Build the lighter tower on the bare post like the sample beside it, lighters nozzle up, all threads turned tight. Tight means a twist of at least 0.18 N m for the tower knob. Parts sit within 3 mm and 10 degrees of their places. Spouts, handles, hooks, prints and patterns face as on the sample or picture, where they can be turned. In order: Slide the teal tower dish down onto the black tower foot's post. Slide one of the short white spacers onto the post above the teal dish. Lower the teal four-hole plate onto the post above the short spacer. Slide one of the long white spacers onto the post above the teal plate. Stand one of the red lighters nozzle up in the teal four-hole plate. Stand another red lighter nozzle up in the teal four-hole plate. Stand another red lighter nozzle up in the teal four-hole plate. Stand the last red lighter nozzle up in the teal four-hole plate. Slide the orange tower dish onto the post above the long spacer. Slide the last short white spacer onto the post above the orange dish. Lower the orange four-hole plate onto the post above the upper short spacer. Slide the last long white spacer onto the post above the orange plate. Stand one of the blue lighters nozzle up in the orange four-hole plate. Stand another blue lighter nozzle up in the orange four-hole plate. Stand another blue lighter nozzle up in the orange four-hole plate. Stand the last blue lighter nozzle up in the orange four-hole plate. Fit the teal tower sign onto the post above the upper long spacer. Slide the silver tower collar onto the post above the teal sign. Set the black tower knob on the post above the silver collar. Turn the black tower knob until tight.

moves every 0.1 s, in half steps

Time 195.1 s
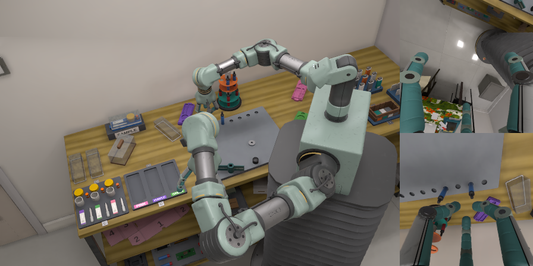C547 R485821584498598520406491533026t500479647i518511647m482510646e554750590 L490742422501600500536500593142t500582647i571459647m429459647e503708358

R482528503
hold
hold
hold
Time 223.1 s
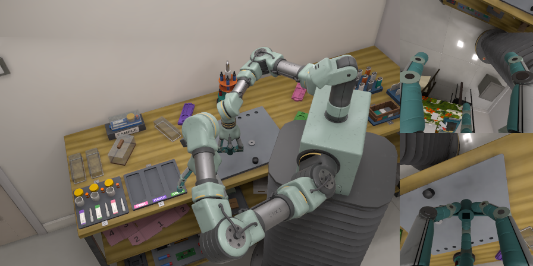C547 R510827533500600500413500548023t500480646i516509646m483510646e553756588 L490742422501600500536500593142t500582647i571459647m429459647e503708358

R506438611500478500500
R506438611500478500500
R506440611500478500500
R508440611500478500500
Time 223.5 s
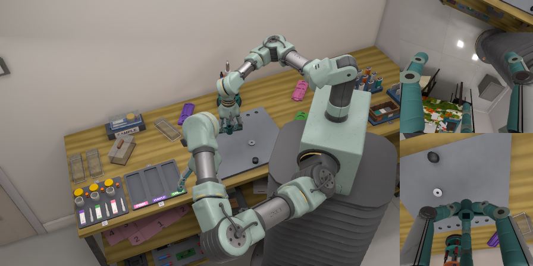C547 R511816554500600500407500536023t500480646i516509646m483510646e566748598 L490741422501600500536500593142t500582647i571459647m429459647e503708358

R508440611500478500500
R506440611500478500500
R506440609502478500500
R506440609502478500500
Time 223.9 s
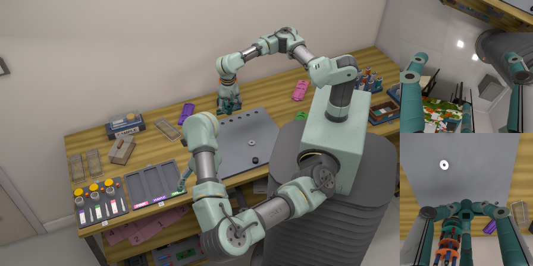C547 R512806574500600499403500522023t500480646i516509646m483510646e576743603 L490741422501600500536500593142t500582647i571459647m429459647e503708358

R506440609502478500500
R506438609500478500500
R506438609500478500500
R506438609500478500500
